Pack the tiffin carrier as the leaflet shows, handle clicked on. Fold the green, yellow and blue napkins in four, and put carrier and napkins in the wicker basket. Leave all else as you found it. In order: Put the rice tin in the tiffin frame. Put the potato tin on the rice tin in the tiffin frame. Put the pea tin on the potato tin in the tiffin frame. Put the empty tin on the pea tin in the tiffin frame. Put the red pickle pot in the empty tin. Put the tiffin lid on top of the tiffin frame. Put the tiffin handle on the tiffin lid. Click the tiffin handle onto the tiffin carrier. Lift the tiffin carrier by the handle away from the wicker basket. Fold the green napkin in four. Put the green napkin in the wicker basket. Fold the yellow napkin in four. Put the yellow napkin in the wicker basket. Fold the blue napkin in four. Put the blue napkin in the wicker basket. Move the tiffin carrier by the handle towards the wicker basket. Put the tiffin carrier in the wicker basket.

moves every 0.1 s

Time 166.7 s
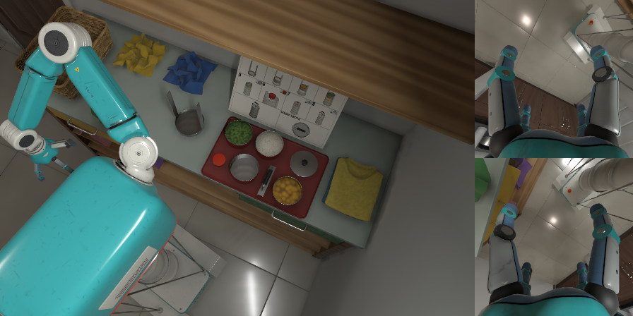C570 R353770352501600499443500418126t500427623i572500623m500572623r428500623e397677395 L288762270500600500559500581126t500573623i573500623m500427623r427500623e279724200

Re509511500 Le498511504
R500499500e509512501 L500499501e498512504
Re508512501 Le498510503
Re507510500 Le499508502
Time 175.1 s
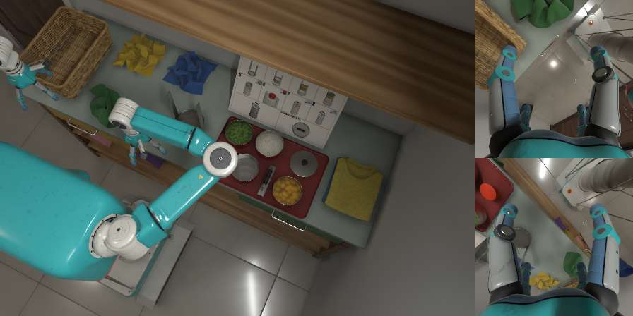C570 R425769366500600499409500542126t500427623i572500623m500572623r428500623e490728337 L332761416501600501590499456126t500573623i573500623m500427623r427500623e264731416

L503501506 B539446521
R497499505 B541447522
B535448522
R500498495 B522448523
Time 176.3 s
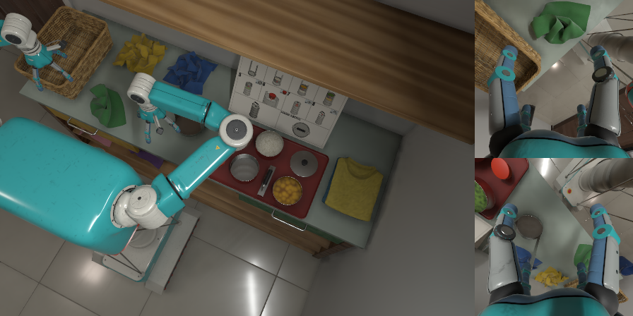C570 R432770386499600498408500539126t500427623i572500623m500572623r428500623e498729357 L339762433500600500591500458126t500573623i573500623m500427623r427500623e270731430

hold
hold
R505499497500501500500 B500500498
R512500495500503500500
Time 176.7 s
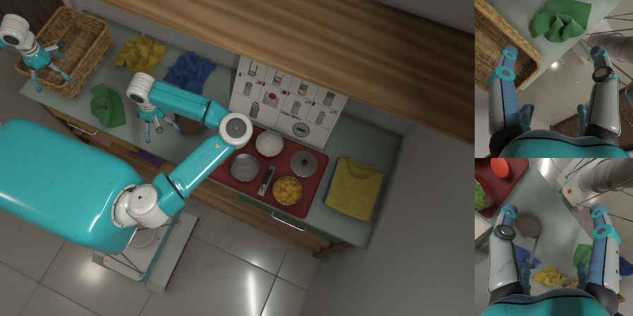C570 R433770386500600499408500538126t500427623i572500623m500572623r428500623e498729358 L338762433500600500591500460126t500573623i573500623m500427623r427500623e269731428

R521501493500506500500 L502499500
R526501490501507500500 L502498500
R533501487501508500500 L500498498
R538502487500510499500
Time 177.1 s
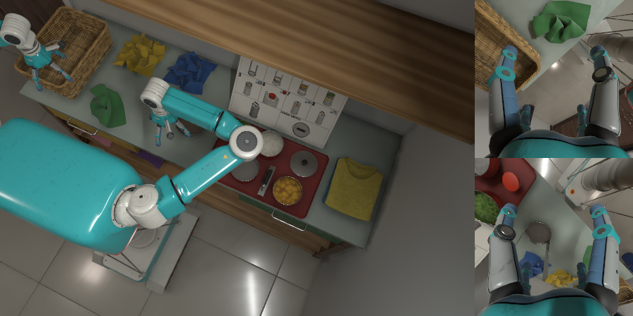C570 R444771382499600499412500548126t500427623i572500623m500572623r428500623e506729346 L339762433500600500591500459126t500573623i573500623m500427623r427500623e270731429

R540503488500510499500
R540503488500510500500 L499499500
R540503488500510500500
R540504489501510499500
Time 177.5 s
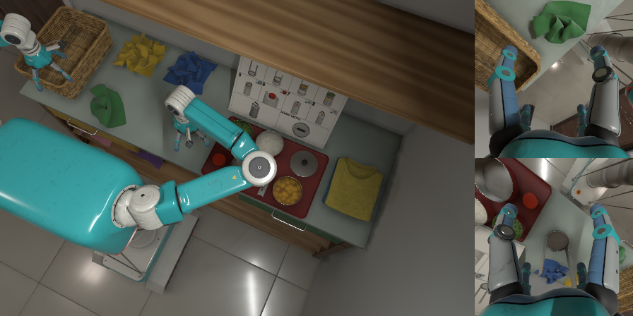C570 R462773376499600499421500561126t500427623i572500623m500572623r428500623e514729327 L339762433500600500591500459126t500573623i573500623m500427623r427500623e270731429

R541505493501510499500 L499499499
R540506496500510500500 L499499499
R540507499500510500500
R540508501500510499500
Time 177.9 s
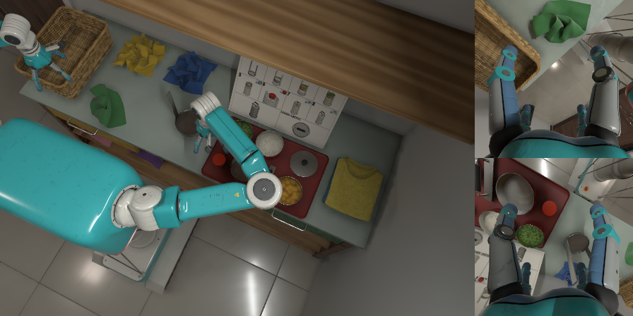C570 R479776375499600500431500572126t500427623i572500623m500572623r428500623e517728312 L339762433500600500591500459126t500573623i573500623m500427623r427500623e269731429

R540510503500509499500
R540511505500509499500
R539511508500510500500
R539511509500510500500
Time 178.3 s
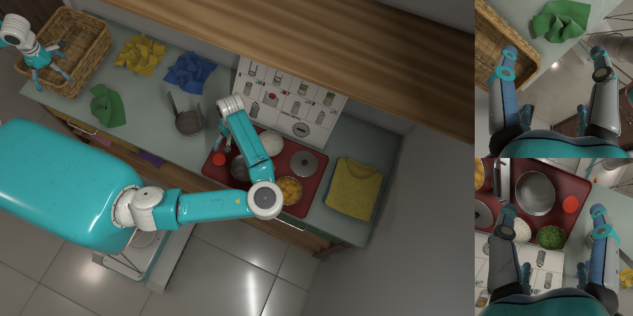C570 R497781377500600500442500582126t500427623i572500623m500572623r428500623e517729307 L339762433500600500591500459126t500573623i573500623m500427623r427500623e269731429

R539512509500509499500
R539512509500509499500
R539512510501509499500
R539512510501509500500
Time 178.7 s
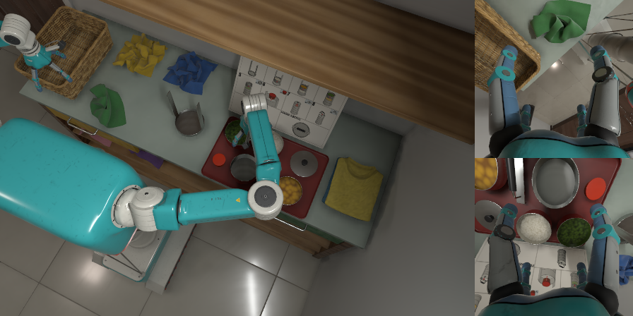C570 R514787381500600500454500589126t500427623i572500623m500572623r428500623e517732309 L339762433500600500591500459126t500573623i573500623m500427623r427500623e269731429

R537514509500510500500e500506510
R532517508500509499500
R523519506500505499500
R514523503
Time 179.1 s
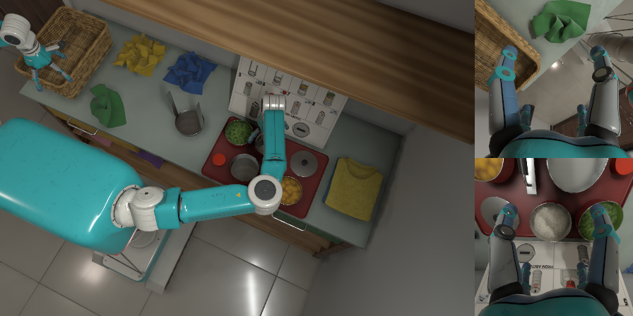C570 R528794385500600499465500594126t500427623i572500623m500572623r428500623e517736313 L339762433500600500591500459126t500573623i573500623m500427623r427500623e269730429

R508522502
R503520501
R501515500
R501511500
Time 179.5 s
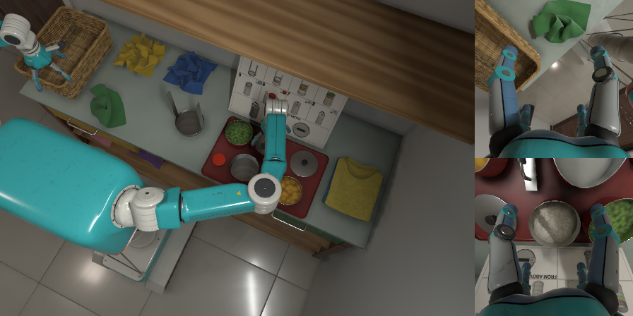C570 R530804385500600500465500594126t500427623i572500623m500572623r428500623e517740315 L339762433500600500591500459126t500573623i573500623m500427623r427500623e269730429

R501505500
hold
hold
hold
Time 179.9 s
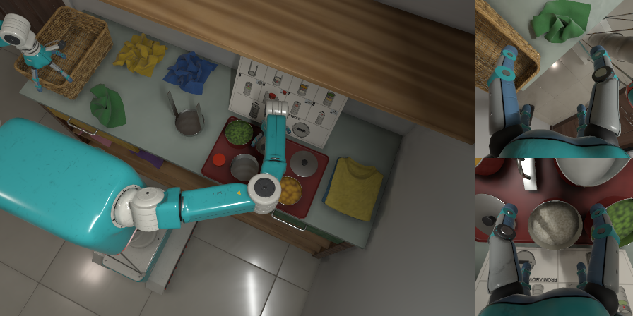C570 R530805386500600500465500594126t500427623i572500623m500572623r428500623e516741315 L339762433500600500591500459126t500573623i573500623m500427623r427500623e269730429

hold
R499497499
hold
R500497499
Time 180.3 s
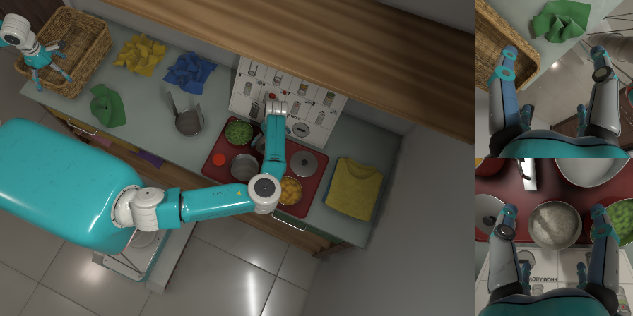C570 R530805385500600500465500594126t500427623i572500623m500572623r428500623e516741315 L339762433500600500591500459126t500573623i573500623m500427623r427500623e269730429

hold
hold
hold
R499503499
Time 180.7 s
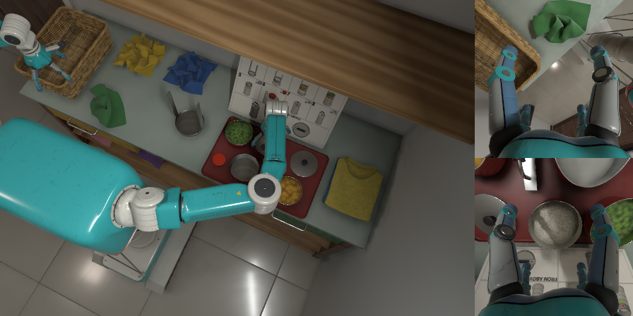C570 R530805385500600500465500594126t500427623i572500623m500572623r428500623e516741315 L339762433500600500591500459126t500573623i573500623m500427623r427500623e269730429

R499507499
R499513499
R499516499501501500500
R499519499
